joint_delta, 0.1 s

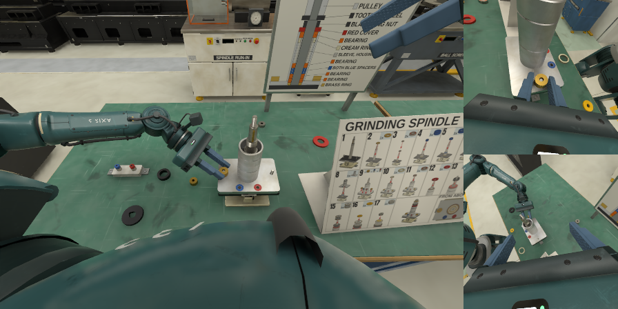R joints 82 37 -37 93 -71 95 -21, 461 -107 414, 6 74 -67, 100 -9 -2, 110. L joints 68 65 -90 113 -48 46 -79, 367 118 102, -11 -83 -54, -99 13 0, 28. Torso joints 429. Base. Head 15 50. Camera 104 20 502, 62 17 -77, 26 -97 0

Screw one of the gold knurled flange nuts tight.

L486522499529497455512500 B500500500
